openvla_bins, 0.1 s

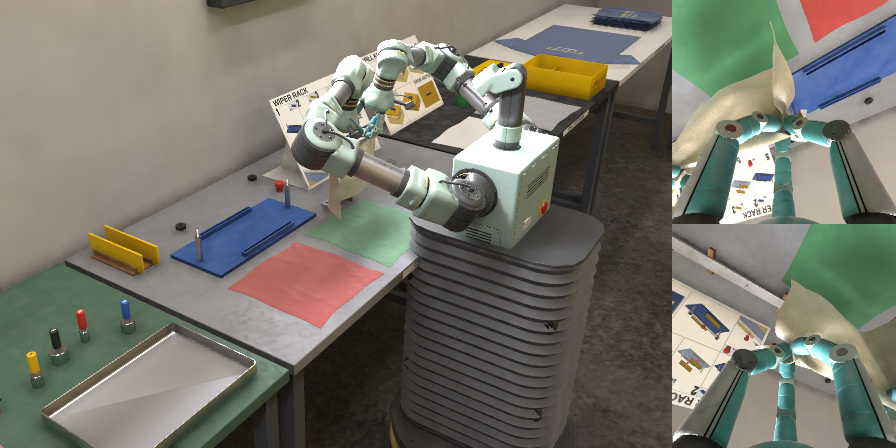R 89 -264 2099, -26 76 60, -56 39 -73, 6, tips 0 1 144, 12 10 144, -11 11 144. L -15 -190 1963, -26 76 60, -56 39 -73, 3, tips 0 8 144, 9 -6 143, -8 -6 142. Base. Camera 1822, 0 -88 -48

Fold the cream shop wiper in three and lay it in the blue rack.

128 128 128 128 128 128 22 128 128 128 128 128 128 128 128 128 128 128 128 128 128 128 13 128 128 128 128 128 128 128 128 128 128 149 128
